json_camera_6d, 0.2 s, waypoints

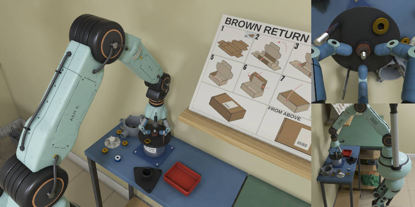R -3 118 1045, -4 81 59, -85 -33 41, 42, tips 0 -29 132, 25 15 133, -25 14 132. Base. Camera 834, 4 -80 -59
{"arm": {"position": [-0.003, 0.118, 1.045], "rotation": [-0.525, 0.483, -0.701, -0.850, -0.335, 0.407], "gripper": 0.042, "thumb": [0.000, -0.029, 0.132], "index": [0.025, 0.015, 0.133], "middle": [-0.025, 0.014, 0.132]}, "base": [0.000, 0.000, 0.000]}

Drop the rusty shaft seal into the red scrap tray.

{"arm": {"position": [-0.004, 0.129, 1.054], "rotation": [-0.525, 0.483, -0.701, -0.850, -0.335, 0.407], "gripper": 0.043, "thumb": [0.000, -0.029, 0.132], "index": [0.025, 0.015, 0.132], "middle": [-0.026, 0.014, 0.132]}, "base": [0.000, 0.000, 0.000]}
